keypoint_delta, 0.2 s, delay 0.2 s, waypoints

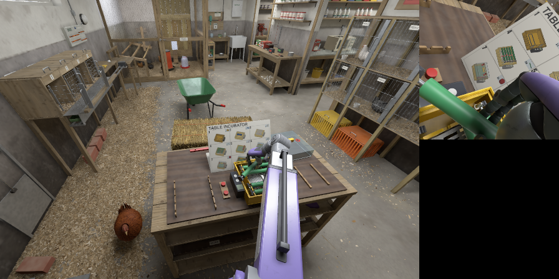R 235 675 626, 6 100 -4, -70 7 71, 19, tips 15 31 122, 24 65 123, 7 65 123, -8 29 64, -17 31 57. Base. Camera 1696, 0 62 79, 100 0 0

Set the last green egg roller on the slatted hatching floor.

R524505502484501503510499489t503519493i499492498m499490496r500500498l501500502 B500500500
